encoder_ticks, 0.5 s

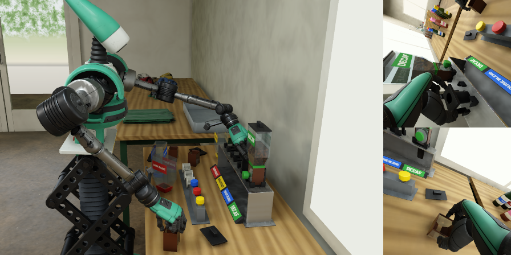R joints 54 103 -109 129 -15 -28 118, 276 -371 809, 5 18 -98, 96 -27 0, 32, tips 15 13 124, 15 78 125, 6 43 74, -10 40 66, -21 39 60. L joints 72 17 -78 68 80 -42 -60, 610 -61 936, 51 -3 -86, 6 100 0, 36, tips 16 -11 124, 15 -79 125, 6 -45 63, -10 -43 56, -22 -42 51. Torso joints 316. Base. Camera 196 -1385 1484, 13 95 -30, 99 -13 2
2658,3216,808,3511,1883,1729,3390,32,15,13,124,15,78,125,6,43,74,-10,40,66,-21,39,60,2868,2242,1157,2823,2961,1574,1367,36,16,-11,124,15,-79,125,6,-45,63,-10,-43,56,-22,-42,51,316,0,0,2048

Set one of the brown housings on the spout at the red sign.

2658,3210,804,3507,1877,1726,3395,27,15,16,124,15,72,125,6,43,73,-10,40,66,-21,39,60,2820,2200,1166,2732,2989,1594,1286,22,16,-13,124,15,-77,125,6,-45,63,-10,-43,56,-21,-41,52,316,0,0,2048
